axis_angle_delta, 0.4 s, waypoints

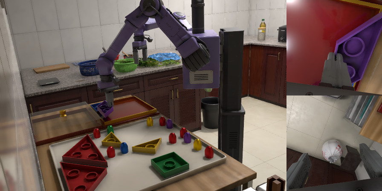R 400 -245 200, 0 0 -100, 36 93 0, 94. L 491 194 70, 0 0 -100, 82 57 0, 2. Base. Camera 94 1388 502, 18 -93 -31, -98 -16 -8

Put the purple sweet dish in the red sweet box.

right position: 0.0 0.0 0.0
left position: -0.1 0.1 -0.4; rotation: -0.06 -0.14 0.99 0.5; gripper: 0.0
base: 0.0 0.0 0.0
